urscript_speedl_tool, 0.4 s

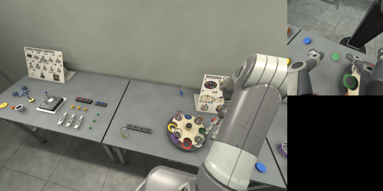R 484 673 298, 6 72 -69, -99 -3 -12, 70, tips 0 -48 175, 30 125 157, 0 45 178, -30 124 157. Base. Camera 854, 0 75 66, 100 0 0

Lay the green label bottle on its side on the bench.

speedl(in_tool([-0.016, -0.083, 0.057, 1.07, 0.07, -1.08]), a=5)
rq_move(137)
set_thumb([0.000, 0.000, 0.000])
set_index([0.000, 0.000, 0.000])
set_middle([0.000, 0.000, 0.000])
set_ring([0.000, 0.000, 0.000])
set_base([0.000, 0.000, 0.000])
